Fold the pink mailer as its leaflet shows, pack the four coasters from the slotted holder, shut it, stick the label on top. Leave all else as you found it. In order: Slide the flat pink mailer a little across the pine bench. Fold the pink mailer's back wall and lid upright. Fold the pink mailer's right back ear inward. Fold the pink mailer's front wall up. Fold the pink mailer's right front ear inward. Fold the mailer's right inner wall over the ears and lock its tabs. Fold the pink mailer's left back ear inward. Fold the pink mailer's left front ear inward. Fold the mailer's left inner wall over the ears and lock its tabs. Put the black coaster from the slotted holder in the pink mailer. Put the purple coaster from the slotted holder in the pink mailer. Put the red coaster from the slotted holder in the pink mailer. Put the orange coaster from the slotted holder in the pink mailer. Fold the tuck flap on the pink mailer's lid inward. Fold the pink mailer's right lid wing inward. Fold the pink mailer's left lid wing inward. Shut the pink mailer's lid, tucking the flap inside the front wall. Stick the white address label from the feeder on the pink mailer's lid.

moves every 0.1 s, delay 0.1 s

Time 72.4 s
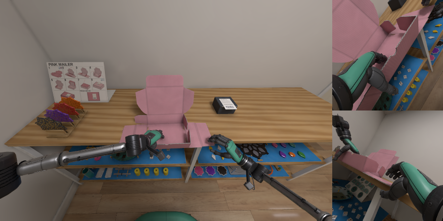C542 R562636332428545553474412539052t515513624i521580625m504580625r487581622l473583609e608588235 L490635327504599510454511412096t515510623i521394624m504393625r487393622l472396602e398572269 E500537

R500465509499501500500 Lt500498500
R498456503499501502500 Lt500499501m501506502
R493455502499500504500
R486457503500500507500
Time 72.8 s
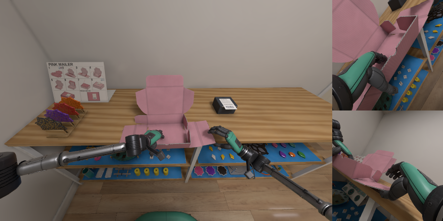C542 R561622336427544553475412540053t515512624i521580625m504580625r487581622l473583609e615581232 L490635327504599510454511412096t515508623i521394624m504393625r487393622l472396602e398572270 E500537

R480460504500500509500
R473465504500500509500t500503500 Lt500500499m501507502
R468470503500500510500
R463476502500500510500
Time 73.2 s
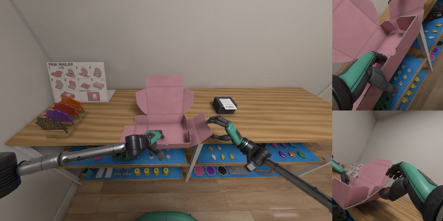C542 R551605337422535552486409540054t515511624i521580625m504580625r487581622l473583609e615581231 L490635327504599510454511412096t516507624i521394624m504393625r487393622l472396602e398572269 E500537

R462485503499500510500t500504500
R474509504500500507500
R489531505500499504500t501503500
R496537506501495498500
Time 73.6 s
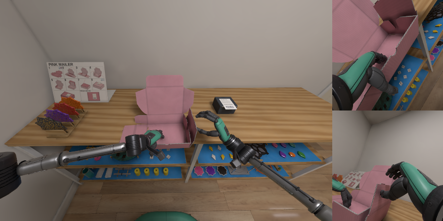C542 R539603338418526552497409540050t514515624i521580625m504580625r487581622l473583609e608589233 L490635327504599510454511412096t516508623i521394624m504393625r487393622l472396602e398572270 E500537

R496531507502490492500t501499500 Lt501500500
R494520507500490486500
R493508507499493483500t500498500i500497500 Lm501507502
R493503506499494482500t500498500
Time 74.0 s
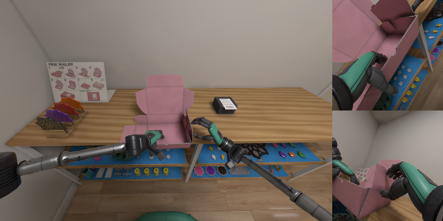C542 R536614340417536542480410538051t515515624i521581625m504580625r487581622l473583609e608587242 L490635327504599510454511412096t516508623i521394624m504394625r487393622l472396602e398572269 E500537

R493502505499493482500
R493502505499492482500 Lt499500500
R492502506499492483500i500498500
R492502506499492483500
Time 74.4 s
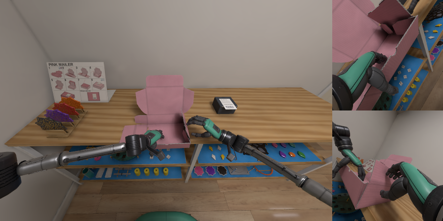C542 R533616342425557534454419535052t515514624i521581625m504580625r487581622l473583609e612579249 L490635327504599510454511412096t516508623i521394624m504393625r487393622l472396602e398572269 E500537

R492503506499491483500i500498501
R493503507498490483500
R493504507498490484500 Lm501508502
R494504508498489486500
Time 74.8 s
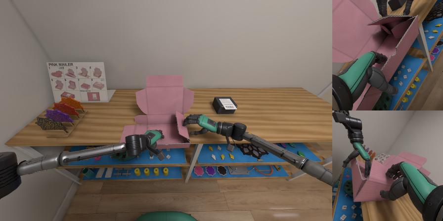C542 R531617343437574523431433528052t515513624i521580626m504580625r487581622l473583609e613571259 L490635327504599510454511412096t516508623i521394624m504393625r487393622l472396602e398572270 E500537

R494504508497487487500
R494504508496486487500
R494506507497486487500i500499499
R493508505498486487500
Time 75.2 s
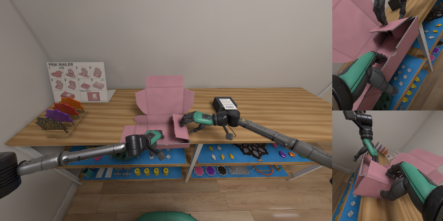C542 R529618345447584511417446517051t515513624i521579626m504580625r487581622l473583609e610567268 L490635327504599510454511412096t516508623i521394624m504393625r487393622l472396602e398572270 E500537

R493510504498487486500 Lm502508502
R492513503498488484500i499500500m500501501
R492518502499489482500
R491523500499493480500m500503502
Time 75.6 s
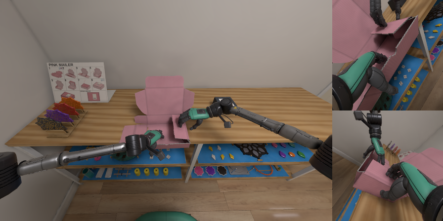C542 R528617348464593501407464499050t515513624i521579624m504578623r487581622l473583609e601562280 L490635328504599510454511412096t516508623i521394624m504393625r487393622l472396602e398572270 E500537

R491528499499497479500i500501502m500505503 Lm502509502
R499502504499500501500 L499502504499500500500
R501504504499500504500m499509504 Lt499503500m503511502
R498504504i500504502m499507503 Lt499504500
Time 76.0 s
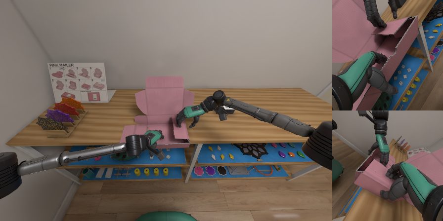C542 R528616348471596499404471496051t515513624i521579626m504579625r487581622l473583609e601560281 L490635328505599512455512412096t516508623i521394624m505395626r487393622l472396602e398573269 E500537

Ri500501500
Ri500500499 Lm499505501
Ri500499499 L499503499t500499500m499504501
Rm500502500 Lm498504501
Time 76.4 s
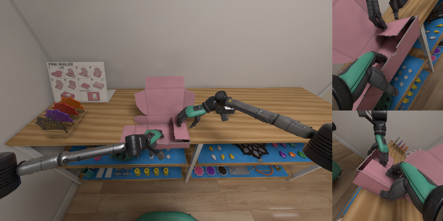C542 R528616348474596500404474496053t515513624i521580626m503582627r487581622l473583609e601559281 L490635328505599511455512412096t515512623i521394624m506397626r487393622l472396602e398572269 E500537

Lt500499500m498503501
Rm500501500 Lt500499500
Lt501498500m498502500
Rm501500500 Lt500500501m498501500
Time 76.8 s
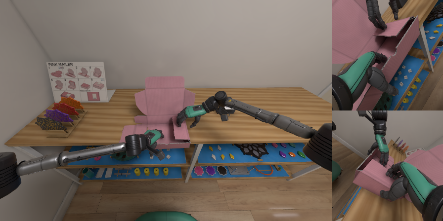C542 R528616348474597500404474496053t515513624i521580625m503582626r487581622l473583609e601559281 L490635327505599511454512412096t515511623i521394624m505397626r487393622l472396602e398572269 E500537

Lt500501500
Rm501499500 Lm498501500
Lt500501500m498500500
Rm500498500
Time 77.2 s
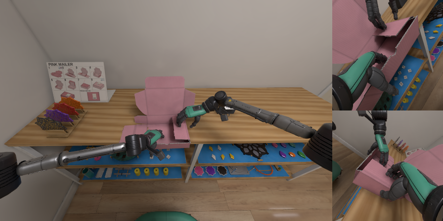C542 R528617348474597500404474496053t515513624i521580625m504582626r487581622l473583609e601559281 L490635327505599511454512412096t515512623i521394624m504396625r487393622l472396602e398572269 E500537

Lm499500501
Lm499499501
Rm500498500 Lt500499500
Rm501498500
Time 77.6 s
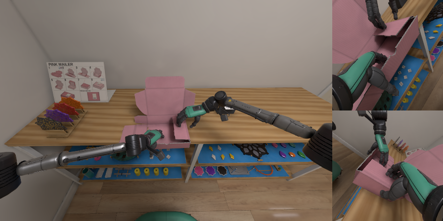C542 R528617348474597500404474496052t515513624i521580625m504581625r487581622l473583609e601559281 L490635327505599511454512412096t515512623i521394624m504395626r487393622l472396602e398572269 E500537

R499502499500500502500 Lm499499500
R501503499499501508500 L499505500
R503504499499501513500 L499506500m499498500
R503505499499501516500m500498500 L499507500
R503505499499501516500 L499508501m499498500
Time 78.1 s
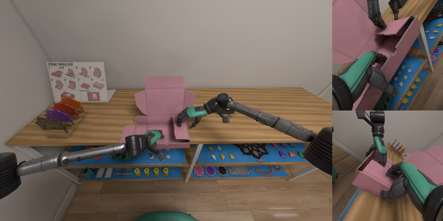C542 R528617348462593500407462497052t515513624i521580625m504580625r487581622l473583609e601564279 L490635327505599511454512412096t515512623i521394624m504395625r487393622l472396602e398573269 E500537

R503505500499501516500 L499509501
R502505500499501514500 L498510501498501501500
R501504501499501509500 L496509503497505501500
L494509504496509502500
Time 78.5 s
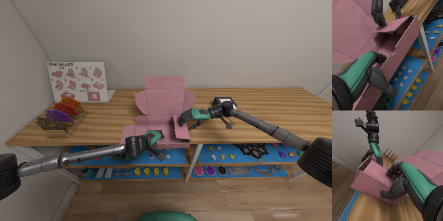C542 R529618348444583500417444499052t515513624i521580625m504580625r487581622l473583609e600569277 L490636328506599513453514413096t515512623i521394624m503394624r487393622l472396602e397572269 E500537

L494508505496510502500
L494508504496509501500m500498502
Lm501497502
hold
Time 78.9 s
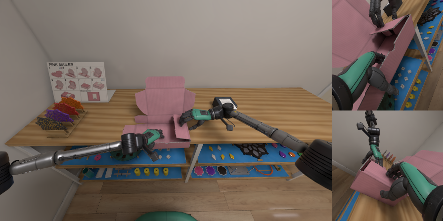C542 R529618348443582500418443499052t515513624i521580625m504580625r487581622l473583609e600570277 L489636329507599512442514420096t515512623i521394624m503394625r487393622l472396602e395569269 E500537

L499508501496500502500t499499499
L499509501
Lt500498500m501498501
Lt500497501
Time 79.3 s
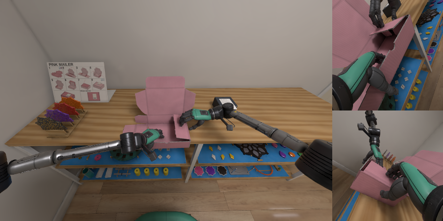C542 R529618348443582500418443499052t515513624i521580625m504580625r487581622l473583609e600570277 L489636329507599513442514420096t515511622i521394624m503394625r487393622l472396602e395570269 E500537

Lt500497501
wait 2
Lm501497501
hold
Rm500499500
hold
L499509501496501502500
hold
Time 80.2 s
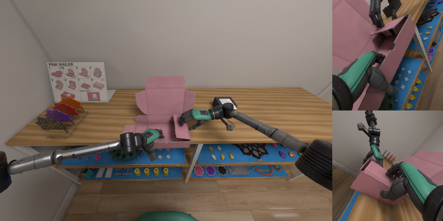C542 R529618348443582500418443499052t515513624i521580625m504580625r487581622l473583609e600570277 L489636329507599513442515420096t515508623i521394624m504393625r487393622l472396602e395570269 E500537

Lm501499501
hold
Rm501500500 Lm501500501
Lm500501501
hold
Lm500502501
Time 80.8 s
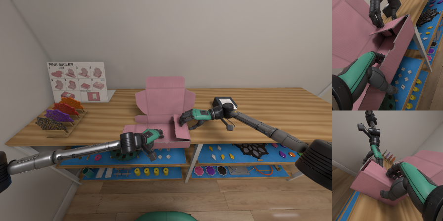C542 R529618348443582500418443499052t515513624i521580625m505580625r487581622l473583609e600570277 L489636329507599513442515420096t515508623i521394624m504391625r487393622l472396602e395569269 E500537

hold
Rm499500500 Lm500503501
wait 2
Lt501500500m501504501
hold
Rm500500501 Lm501505501
Lm500505502
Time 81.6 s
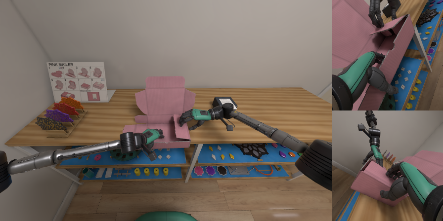C542 R529618348442582500418442499052t515513624i521580625m504580625r487581622l473583609e600570277 L489636329507599512442514420096t516508623i521394624m504392624r487393622l472396602e395569269 E500537

Lt499500500m500506502
hold
hold
Lm501507502
Lm501507503
hold
Lm500508503
Lt499499500
hold
hold
Lm501508502
hold
Lm501509502
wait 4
R501504500500498503500t500501500i500499500m500499500r500499500 Lt500500501m500509502
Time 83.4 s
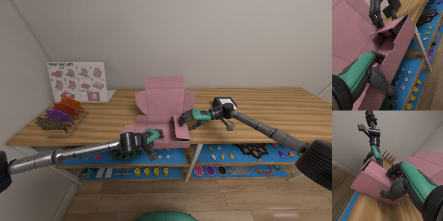C542 R529618348442582500418442499052t515513624i521580625m504580625r487581622l473583609e600570277 L489636329507599513441515420096t515508623i521394624m504393625r487393622l472396602e395569269 E500537

R502505499500497505500t500505500i500495500m500495500r500495500l500496500 Lm500510502
R501506500500498497500 Lt501500500
R499506500500499488500t500505500i500495500r500495500
R499506500500499487500t500499500i500499500m500499499l500497500 Lt501499500
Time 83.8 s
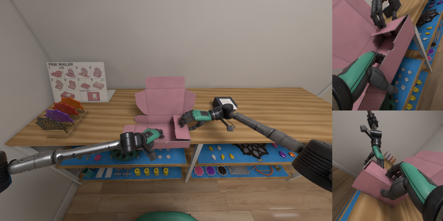C542 R529620347446584498416446496045t515518624i521576626m504579626r487576622l473579609e599569277 L489636329508599513441515420096t516508623i521394624m504393625r487393622l472396602e395569269 E500537

R499507501500500491500t500505499i500497499m500498499r500496500l500495500
R500506501t500505499i500496499l500496500
R500504501499500498500r500498499 Lm500510502
Rt500504500i500495500m500497500l500498500 Lt499500500
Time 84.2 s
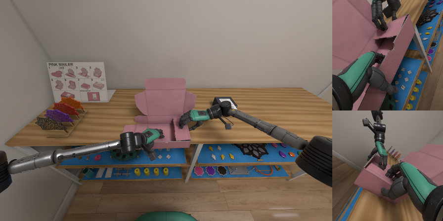C542 R529621348452588498412452496040t515522623i521575625m504578625r487573622l473575609e600568278 L489636329508599513441515420096t516508623i521394624m504393625r487393622l472396602e395569269 E500537

Rt500503500m500497500l500498500
hold
hold
Rt500495501i500500501m500497500r500502501l500504500
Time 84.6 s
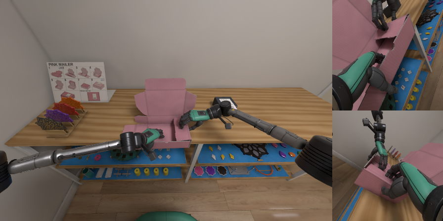C542 R529621347453588498412453496036t515524624i521574625m504576625r488572621l473573609e599567278 L489636329508599513441515420096t515508623i521394624m504393625r487393622l472396602e395569269 E500537

Rt500494501i501500500
Ri501500500m501496500
Rt500498500i500499499r500501500 Lm500511502
Lt500499500
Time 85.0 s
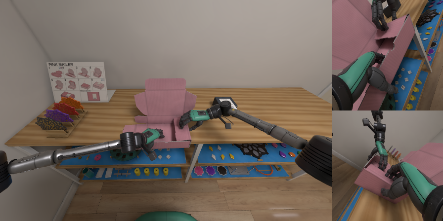C542 R529621348453588498412453497041t515519624i522574625m504576626r487574622l473577609e599567278 L489636329508599513441515420096t515508623i521394624m504393625r487393622l472396602e395569269 E500537

Rm500495500
hold
hold
Rm500496499
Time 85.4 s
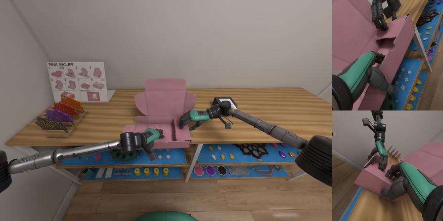C542 R529621348453588498412453496040t515519624i521574625m504575626r487575622l473577609e599567278 L489636329508599513441515420096t516507623i521394624m504393625r487393622l472396602e395569269 E500537

hold
R500502500500500500500
hold
hold
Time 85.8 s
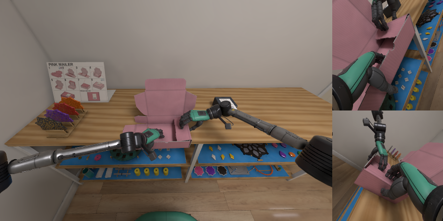C542 R529621347453588498412452496040t515519624i521574625m504574625r487575622l473577609e599568278 L489636329508599513441515420096t516507623i521394624m504393625r487393622l472396602e395569269 E500537

R501502501
hold
R500502501
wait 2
Rm501498499
Lt501500500
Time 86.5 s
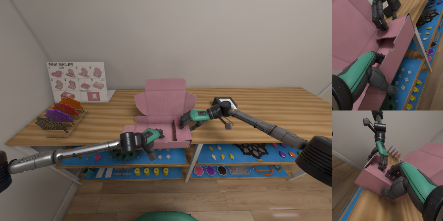C542 R529621347452588498412452496039t515519624i521574625m504573625r487575622l473577609e599568278 L489636329508599513441515420096t516507623i521394624m504393625r487393622l472396602e395569269 E500537

hold
Rm500499500
hold
hold
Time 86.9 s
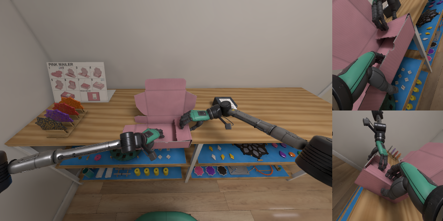C542 R529621347453588498412453496039t515519624i521574625m504573625r487575622l473577609e599568278 L489636329508599513441515420096t516507623i521394624m504393625r487393622l472396602e395569269 E500537

Lt499500500m500511502
Rm500499501
hold
Rm500499501
hold
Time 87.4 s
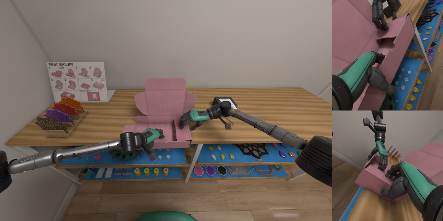C542 R529621347453588498412453496040t515519624i521574625m504574625r487575622l473577609e599568278 L489636329508599513441515420096t516508623i521394624m504393625r487393622l472396602e395569269 E500537

hold
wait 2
Rm499499499
Ri500501500m499498499r500499500
R500504501504500498500t500505500i500497500m500498499r500495500l500496500
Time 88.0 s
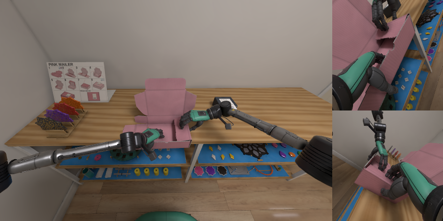C542 R529621347453588498412453496040t515519624i521574625m504574626r487575622l473577609e599568278 L489636329508599513441515420096t516508623i521394624m504393625r487393622l472396602e395569269 E500537

R499508501510500494500m500499500
R500511502514501492500i500501500r500495500
R501514503515501492500t500504500r500495500l500496500
R502516504515502493500t500504500r500495500l500496500
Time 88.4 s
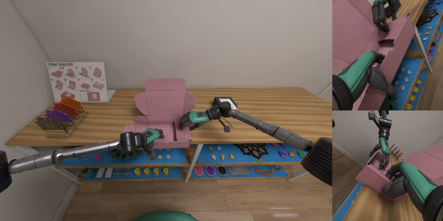C542 R529624348460591512409461490036t515524624i521575625m504574625r487569622l473573609e603567275 L489636330508599513441515420096t516508623i521394624m504393625r487393622l472396602e396569269 E500537

R501514505515502493500i500501500r500499500l500496500 Lm500512502
R503512504516503493500t500504500l500495500
R503509504516503493500t500504500l500495500
R503507505515504493500i500501500l500495500 Lm500512503
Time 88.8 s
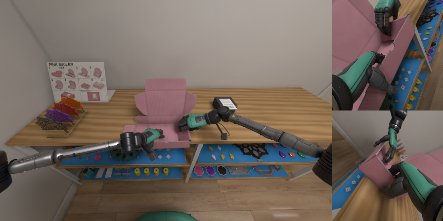C542 R530628350469589534405473485033t515528624i521578625m504574625r487570622l473567609e607567271 L489636329508599513441515420096t516508623i521394624m504393625r487393622l472396602e396569269 E500537

R503505506515504493500t500503500l500495500
R503504506516504493500t500503500l500494500
R503504506516505494500m500499500l500499500
R503502505512504496500t500503500i500500501 Lm500513502
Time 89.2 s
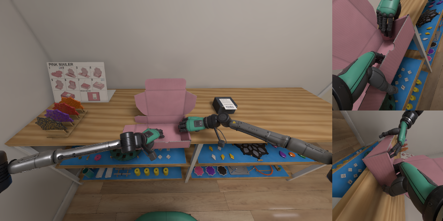C542 R531630352480581555402486485030t515532624i521579625m504575625r487570622l473563610e611565268 L489636329508599513441515420096t516508623i521394624m504393626r487393622l472396602e396569269 E500537

R503501504t500503500
Rt499503500
Rt499503500i500500499
Rt500503500i500500499
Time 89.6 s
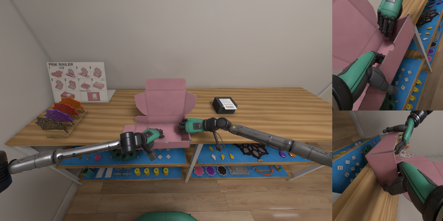C542 R531630353483577562401489486028t515535624i521581626m504575626r487570622l473564610e611565268 L489636329508599513441515420096t516508623i521394624m504393625r487393622l472396602e396569269 E500537

Rt500503500
Rt500503500
Rt500501500
Rt501510496i499493500m500496499r500502499l499510500
Rt503522490i499487499m501492498
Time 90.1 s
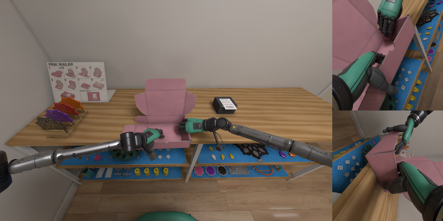C542 R531630353483577562401489487025t515539624i521581625m504576626r487571622l473565610e611565268 L489636329508599513441515420096t516508623i521394624m504394625r487393622l472396602e396569269 E500537

Rt504529485i499482498m501489497
Rt503525487r500498499
Rt503524488m500489497r500496499l500499499
Ri500484497
Rm500489497 Lm500512502
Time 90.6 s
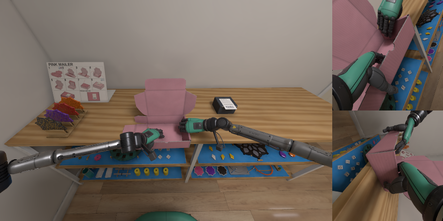C542 R531630353483577562401489487018t516542623i521577625m504574625r487570621l472573609e611565267 L489636329508599513441515420096t516508623i521394624m504394625r487393622l472396602e395569269 E500537

Rl500501500
hold
hold
hold
hold
hold
hold
hold
hold
hold
hold
hold
Rt502524488r501497500l500499500
hold
hold
Rr500499500
hold
hold
Rt501523489 Lt500499500
Lm500511501
hold
hold
Lm500512502
Rr500498499
Lm500512503
hold
Rr500497499
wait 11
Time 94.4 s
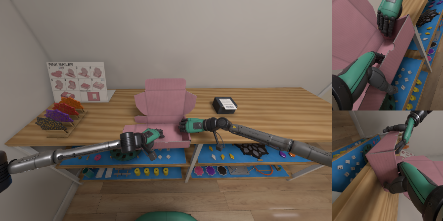C542 R531630353483577562401489487018t516542623i521577625m504573625r487570621l473572609e611565267 L489636329508599513441515420096t516508624i521394624m504393625r487393622l472396602e395569269 E500537

Lt501500501
hold
Rt501522490
Lt500499500m501513503
Lt499500499
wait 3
Lm500512502
hold
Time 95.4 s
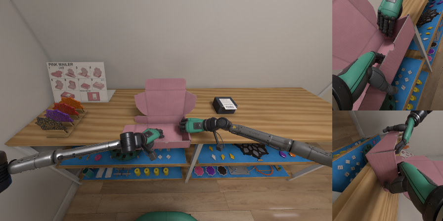C542 R531630353483577562401489487018t516542623i521576625m504573625r487570621l473572609e611565267 L489636329508599513441515420096t516508623i521394624m504394625r487393622l472396602e395569269 E500537

hold
hold
hold
hold
Lm500512502
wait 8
R501500501500501506500
R502499502499501513500
R502498502499500515500
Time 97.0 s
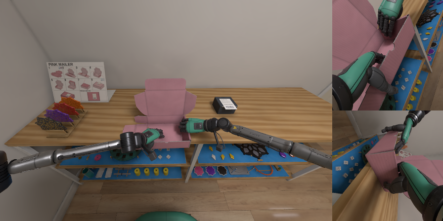C542 R531630353477576561403481488017t515542623i522575625m504573625r487571621l473572609e611569265 L489636329508599513441515420096t516508623i521394624m504394625r487393622l472396602e395569268 E500537

R502497502500500515500
R501496501500500510500m499489497r501495499l500498500 Lm500511501
hold
hold
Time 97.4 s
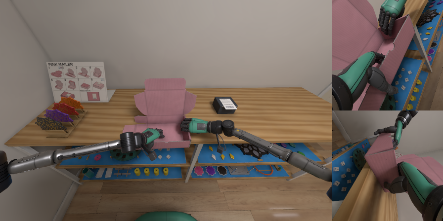C542 R531630353468573560406468488015t514542623i521572625m504571625r488572621l473573609e610574261 L489636329508599513441515420096t516508623i521394624m504393625r487393622l472396602e395569268 E500537

hold
hold
R500497501 Lm500512503
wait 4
R502498501500500507500
R503498501500500513500
